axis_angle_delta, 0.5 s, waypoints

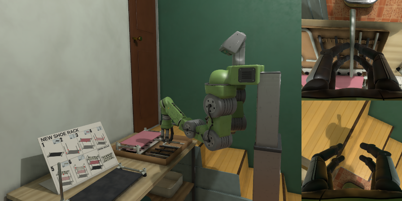R 331 -672 893, 26 -49 -83, -88 -47 0, 40, tips 18 -28 147, 18 28 147, -18 28 147, -18 -28 147. L 479 -73 899, 1 -2 -100, -1 100 -2, 7, tips 18 12 146, 18 -11 146, -18 -11 146, -18 12 146. Base. Camera -138 1233 1373, 49 -86 -14, -87 -49 -3

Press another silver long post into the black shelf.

right position: 0.1 0.0 0.0; gripper: 4.1; thumb: 0.0 0.0 0.0; index: 0.0 0.0 0.0; middle: 0.0 0.0 0.0; ring: 0.0 0.0 0.0
left position: 1.6 3.5 1.7; rotation: -0.54 0.15 0.83 17.1; gripper: 0.0; thumb: 0.0 -0.9 -0.3; index: 0.0 1.2 -0.5; middle: 0.0 1.2 -0.5; ring: 0.0 -1.2 -0.5
base: 0.0 0.0 0.0
